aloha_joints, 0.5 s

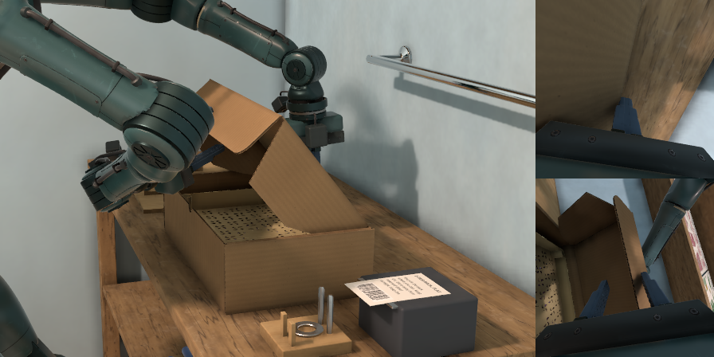R joints 60 19 -121 107 -63 -83 21, 416 50 217, 83 50 26, -28 -4 96, 56. L joints 86 8 -117 49 101 -63 -44, 603 92 105, 9 0 -100, 99 8 9, 0. Torso joints 401. Base. Camera 185 -1273 493, 23 94 -26, 97 -24 0
[1.499, 0.135, -2.038, 0.864, 1.770, -1.098, -0.769, 0.00, 1.055, 0.331, -2.109, 1.873, -1.102, -1.455, 0.375, 0.51, 0.401, 0.000, 0.000, 0.000]

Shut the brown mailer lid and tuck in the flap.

[1.566, 0.198, -2.132, 1.108, 1.585, -0.927, -0.512, 0.00, 1.066, 0.400, -1.999, 2.135, -0.576, -1.351, 0.288, 0.50, 0.401, 0.000, 0.000, 0.000]
